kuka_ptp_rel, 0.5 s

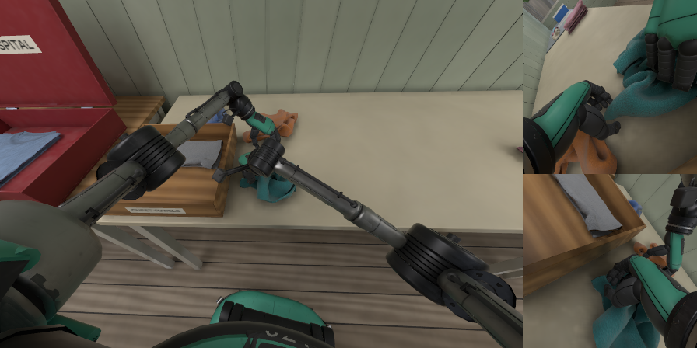R joints 55 7 -66 95 24 -75 36, 471 139 16, 1 0 -100, 82 58 1, 4, tips 17 44 119, 21 61 124, 4 64 124, -13 64 121, -28 66 109. L joints 75 15 -50 34 87 -81 -82, 637 123 15, 1 -1 -100, 0 100 -1, 39, tips 15 -21 124, 21 -74 125, 4 -75 126, -13 -75 122, -28 -77 109. Torso joints 220. Base. Head 12 42. Camera 146 17 465, 62 15 -77, 21 -98 -3

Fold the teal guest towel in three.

R: PTP_REL {A1 0.02, A2 -0.05, A3 -0.02, A4 -0.06, A5 -0.01, A6 -0.01, A7 0.00}
R: GRIP(3.9)
R: SET_thumb({thumb_x -0.3, thumb_y -5.8, thumb_z 3.4})
R: SET_index({index_x 0.8, index_y 1.4, index_z 1.3})
R: SET_middle({middle_x 0.0, middle_y -2.4, middle_z 0.5})
R: SET_ring({ring_x 0.0, ring_y -5.4, ring_z 0.2})
R: SET_little({little_x -0.2, little_y -4.5, little_z 0.0})
L: GRIP(44.3)
L: SET_thumb({thumb_x 0.4, thumb_y 2.1, thumb_z 0.9})
L: SET_index({index_x 0.0, index_y 1.5, index_z -0.7})
